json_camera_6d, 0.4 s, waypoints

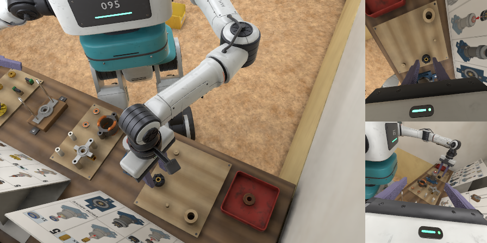R -444 -95 751, 95 22 23, -4 79 -62, 128. L -68 139 780, 5 52 85, -61 69 -38, 45. Camera 788, -6 -52 -85
{"right": {"position": [-0.444, -0.095, 0.751], "rotation": [0.313, -0.576, -0.755, -0.036, 0.787, -0.616], "gripper": 0.128}, "left": {"position": [-0.068, 0.139, 0.780], "rotation": [0.788, 0.503, -0.354, -0.613, 0.691, -0.383], "gripper": 0.045}}

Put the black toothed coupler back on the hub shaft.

{"right": {"position": [-0.444, -0.095, 0.751], "rotation": [0.312, -0.577, -0.755, -0.036, 0.787, -0.616], "gripper": 0.128}, "left": {"position": [-0.066, 0.157, 0.810], "rotation": [0.787, 0.504, -0.355, -0.614, 0.689, -0.384], "gripper": 0.045}}
